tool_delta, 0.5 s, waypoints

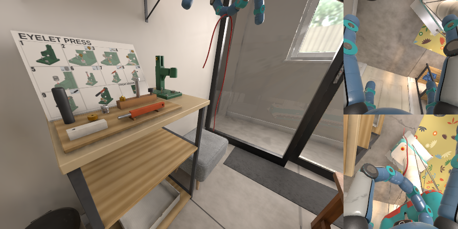R 101 -77 272, 0 100 0, 41 0 -91, 0, tips 0 -4 111, 86 0 116, 0 5 111, -87 0 116. L -344 -81 2, 0 100 0, 90 0 43, 126, tips 0 73 123, 73 0 123, 0 -73 123, -73 0 123. Base. Head -25 23. Camera 1039, 1 41 91, 100 -2 0

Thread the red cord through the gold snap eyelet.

R500500500t500503498i500500500m500496498r500500500 L500500500 B492499512
